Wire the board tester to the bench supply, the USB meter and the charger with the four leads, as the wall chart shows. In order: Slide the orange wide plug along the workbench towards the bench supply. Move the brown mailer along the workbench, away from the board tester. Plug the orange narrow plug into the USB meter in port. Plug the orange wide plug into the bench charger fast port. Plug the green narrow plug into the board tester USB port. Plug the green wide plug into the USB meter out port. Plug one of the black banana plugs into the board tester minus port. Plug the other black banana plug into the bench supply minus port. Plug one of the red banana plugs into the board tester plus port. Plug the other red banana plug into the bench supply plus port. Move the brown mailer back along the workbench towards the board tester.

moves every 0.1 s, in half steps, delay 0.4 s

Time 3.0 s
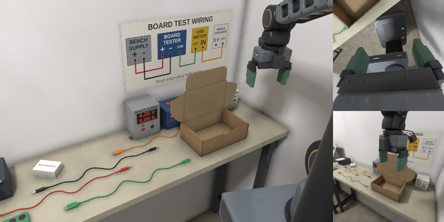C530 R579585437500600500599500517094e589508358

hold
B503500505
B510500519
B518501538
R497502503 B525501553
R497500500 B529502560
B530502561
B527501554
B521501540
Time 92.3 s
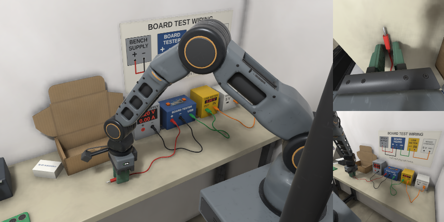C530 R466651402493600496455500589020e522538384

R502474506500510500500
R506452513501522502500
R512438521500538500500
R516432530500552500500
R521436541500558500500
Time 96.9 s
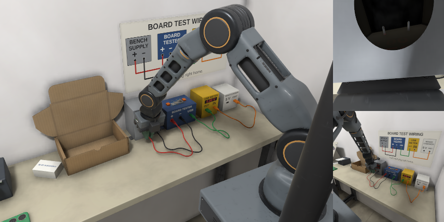C530 R484643448486596523586500551008e535533400

hold
hold
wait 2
R502490496499498498500
R503468483499492498500
R499454467495480496503
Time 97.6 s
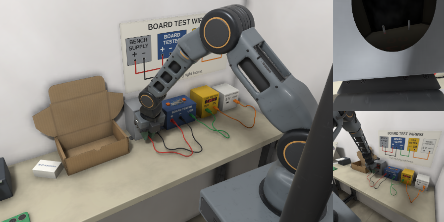C530 R484643448487596523586500551018e535533400

R488456453490460492500
R474464447488442489506
R464468447488434486500
R458474449491432487500
R447484454494432487500
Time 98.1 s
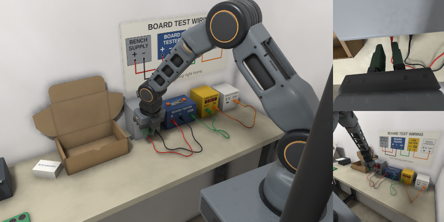C530 R484636443487597518580500560018e538529396

R438492462495432489503
R430498468497430492500
R427502470498430494500
R426504473501432494500
R429504473501436494503
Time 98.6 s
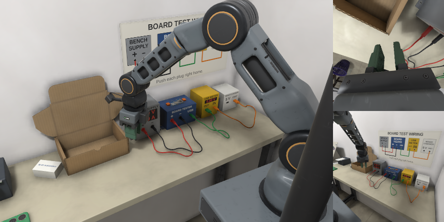C530 R472629429492600503529499596027e535528392

R438504477501442494500
R450502483502452496500
R469502490502470499500
R483500492500484500500
R493500497
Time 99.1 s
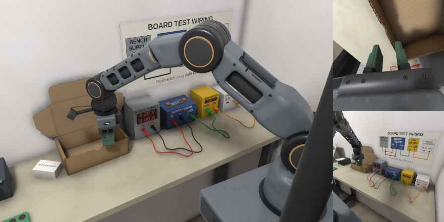C530 R452629421499600499465500594030e523540390

hold
hold
hold
hold
hold
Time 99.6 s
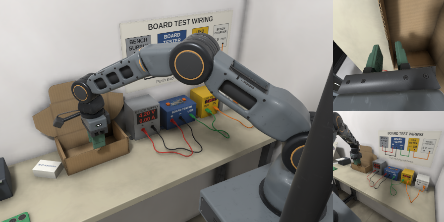C530 R446630419500600500447500585030e517547389

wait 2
R503522501500500500494
R504542499
R502550499500500500492
R502546499501500502492
R500542500
R500534500500500500500
R500520500
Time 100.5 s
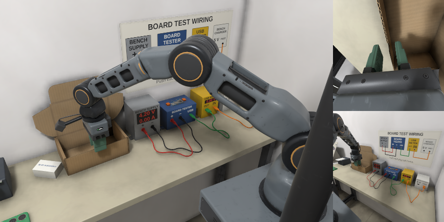C530 R446634419500600500447500585027e517548389

R500506500
hold
R500500500500500500492
hold
hold
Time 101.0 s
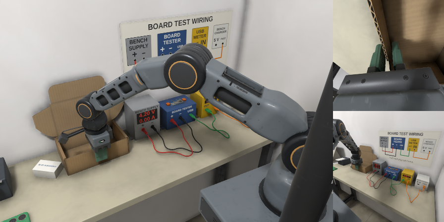C530 R446644419500600500447500585019e514553390

R500500500500500500494
R500500500500500500496
R500500500500500500497
R502498499
R500488500
R500476500
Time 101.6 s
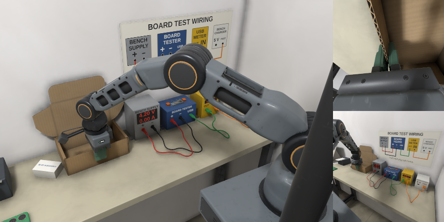C530 R446644419500600500447500585006e514553390

R500468500
R502464499
R501464497
R501466497
R501480497
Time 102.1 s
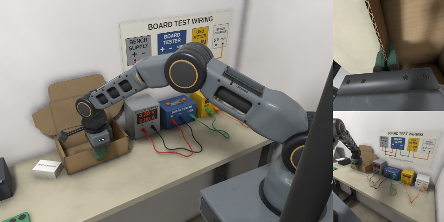C530 R446642419500600500447500585003e515552390

R500492500
hold
hold
R513496479
R523492458
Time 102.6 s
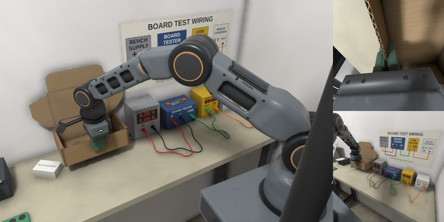C530 R446634418500600500447500585003e517547389

R529488447
R531488443
R540490434500502500500
R548490424
R555490424
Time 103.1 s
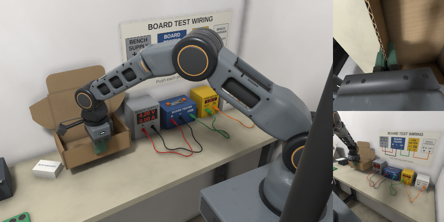C530 R449632412500600500447500585003e519543387

R562490431
R577492453
R588494477499502498500
R592496508
R593498531
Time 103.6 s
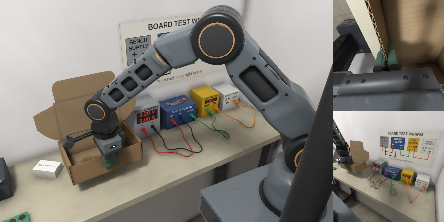C530 R462630393499600500448499585003e527530377

R592500544
R588500549
R588500552502500499500
R588500552
R588500552
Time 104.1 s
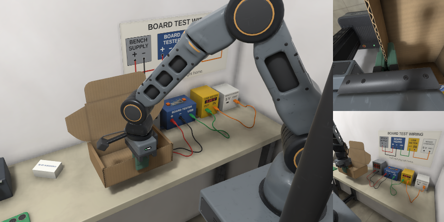C530 R486629393500600500449500586003e541519374

R584502549502502499500
R580504547
R577506547
R576508548
R576508548
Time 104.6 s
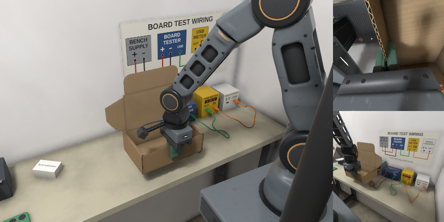C530 R510629406499600500449500586003e554513378

R572508546
R570508542
R563506540503500501500
R559506537
R558506536504500499500
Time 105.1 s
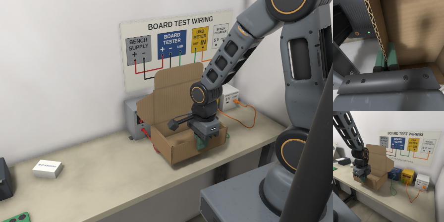C530 R532631418499600500449500586003e563512381

R558506536504500499500
R558506536
R555508535503498501500
R547512531506498501500
R538516525506500501500
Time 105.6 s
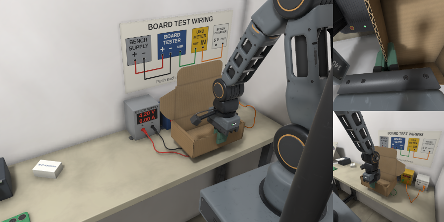C530 R548633427499600502450498586003e568512385

R526524516504500502500
R514530510504500502500
R508528504
R506524501503500501500
R501520502
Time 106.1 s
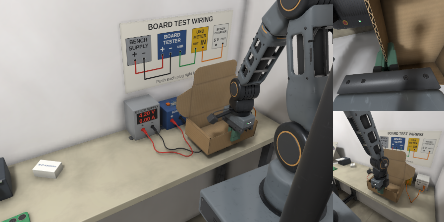C530 R561636435497600505449494586003e573513391

R500518500
hold
R500502500
hold
hold
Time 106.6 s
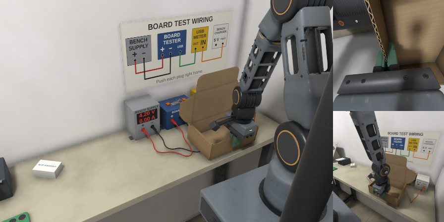C530 R562644436496600507449492586003e572516398

R500500500500500500519
hold
hold
hold
hold
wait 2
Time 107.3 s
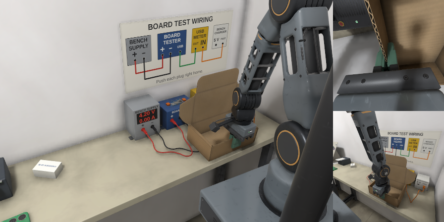C530 R562644436496600507449492586003e572517399

hold
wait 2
R502470499500500500503
R502440496500500500506
R504422492
R506416494499500498520
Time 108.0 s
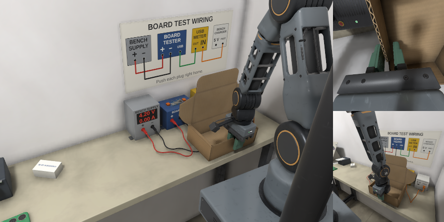C530 R562644436496600507449492586022e572517399

R507408496496502498500
R508404494493500497525
R509406496492500496500
R511410498492500496512
R509430496493500497500
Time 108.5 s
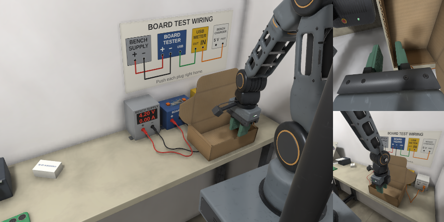C530 R563626434497600506449493586035e576510383

R506454498496500498500
R503476501
hold
hold
hold
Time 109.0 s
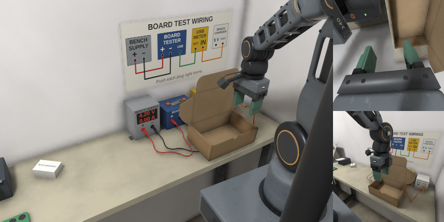C530 R566603433499600501449499586060e580507364

hold
hold
hold
hold
hold
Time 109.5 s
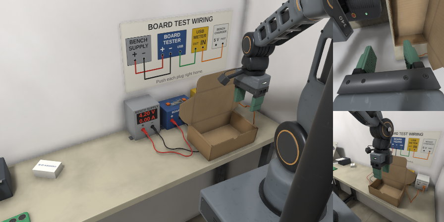C530 R566602433500600501449499586060e580507362

hold
hold
hold
hold
hold
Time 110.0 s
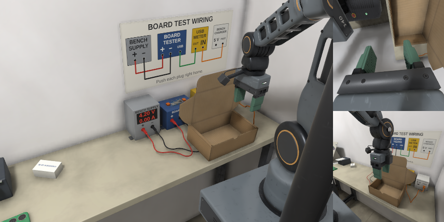C530 R566602433500600501449499586060e580507362

done
